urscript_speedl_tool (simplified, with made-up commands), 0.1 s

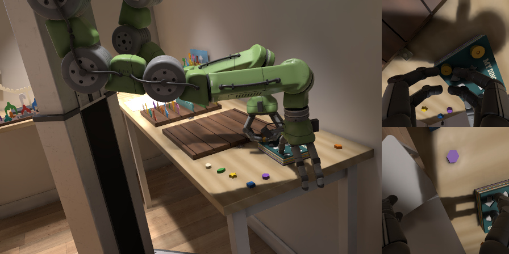R 218 454 817, 1 100 5, -5 -5 100, 126, tips 19 -94 133, 18 94 133, -18 94 133, -18 -94 134. L 164 440 996, -4 99 -13, 95 0 -31, 22, tips 18 20 131, 18 -18 131, -18 -12 129, -18 12 129. Base. Camera 454, -5 34 94, 99 16 0

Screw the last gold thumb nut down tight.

right: speedl(in_tool([0.000, 0.000, 0.000, 0.00, 0.00, 0.00]), a=5)
right: rq_move(0)
right: set_thumb([0.000, 0.000, 0.000])
right: set_index([0.000, 0.000, 0.000])
right: set_middle([0.000, 0.000, 0.000])
right: set_ring([0.000, 0.000, 0.000])
left: speedl(in_tool([0.004, 0.037, 0.000, -0.27, -0.03, -2.18]), a=5)
left: rq_move(206)
left: set_thumb([0.000, -0.012, 0.000])
left: set_index([0.000, 0.000, 0.000])
left: set_middle([0.000, 0.000, 0.000])
left: set_ring([0.000, 0.000, 0.000])
set_base([0.000, 0.000, 0.00])
